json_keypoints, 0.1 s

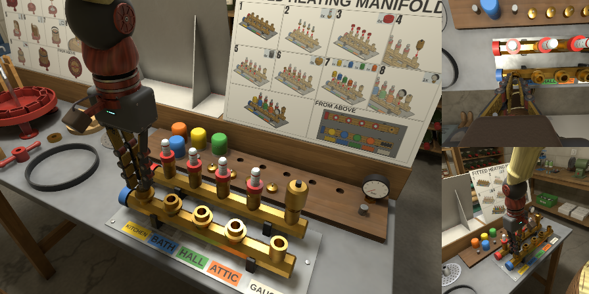R 432 -103 964, 0 0 -100, -26 -96 0, 13. Base. Camera 86 -332 1322, 78 17 -60, 21 -98 -2
{"arm": {"points": [432.4, -103.3, 1084.1, 436.6, -87.0, 964.2, 427.9, -118.6, 964.1]}, "base": [0.0, 0.0, 0.000]}

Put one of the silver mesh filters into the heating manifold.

{"arm": {"points": [432.7, -102.9, 1078.3, 435.4, -93.3, 958.3, 430.1, -112.7, 958.3]}}
